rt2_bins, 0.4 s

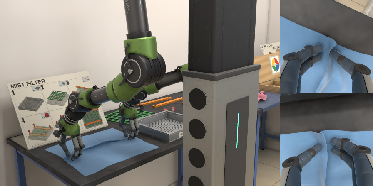R 385 -36 17, 1 0 -100, -100 0 -1, 18, tips 0 -17 146, 12 18 146, -12 17 147. L 385 259 17, 0 0 -100, 97 26 0, 15, tips 0 17 145, 12 -15 146, -12 -16 146. Base. Camera -708 883 559, 72 -65 -24, -68 -74 -3

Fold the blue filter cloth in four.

0 128 128 128 128 128 128 247 128 133 128 128 123 128 128 123 128 127 128 128 128 128 128 245 128 125 129 128 132 129 128 132 129 128 128 128
